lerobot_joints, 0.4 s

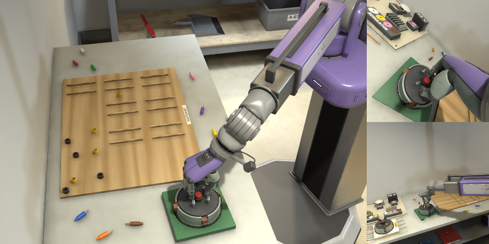R joints -30 83 74 -27 -56 48, 639 272 937, -1 -1 -100, 99 -15 -1, 12, tips 15 26 122, 15 69 123, 6 36 86, -8 31 78, -18 32 70. Torso joints 705. Base. Camera 997 916 1847, -32 -67 -67, -90 43 0
{"j1.pos": -29.8, "j2.pos": 83.2, "j3.pos": 74.5, "j4.pos": -26.5, "j5.pos": -56.2, "j6.pos": 47.7, "grip.pos": 12, "thumb_x.pos": 15.0, "thumb_y.pos": 26.0, "thumb_z.pos": 121.7, "index_x.pos": 15.2, "index_y.pos": 69.0, "index_z.pos": 123.0, "middle_x.pos": 6.2, "middle_y.pos": 36.2, "middle_z.pos": 86.3, "ring_x.pos": -8.4, "ring_y.pos": 31.3, "ring_z.pos": 78.3, "little_x.pos": -17.8, "little_y.pos": 32.1, "little_z.pos": 69.8, "t1.pos": 704.7, "forward.pos": 0.0, "left.pos": 0.0, "turn_left.pos": 0.0}

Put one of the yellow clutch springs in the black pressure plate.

{"j1.pos": -27.1, "j2.pos": 87.8, "j3.pos": 81.0, "j4.pos": -24.5, "j5.pos": -59.6, "j6.pos": 43.6, "grip.pos": 13, "thumb_x.pos": 15.0, "thumb_y.pos": 25.9, "thumb_z.pos": 122.4, "index_x.pos": 15.1, "index_y.pos": 69.4, "index_z.pos": 123.2, "middle_x.pos": 6.2, "middle_y.pos": 36.4, "middle_z.pos": 86.5, "ring_x.pos": -8.4, "ring_y.pos": 31.0, "ring_z.pos": 77.4, "little_x.pos": -17.6, "little_y.pos": 32.4, "little_z.pos": 70.4, "t1.pos": 704.7, "forward.pos": 0.0, "left.pos": -0.1, "turn_left.pos": 0.0}
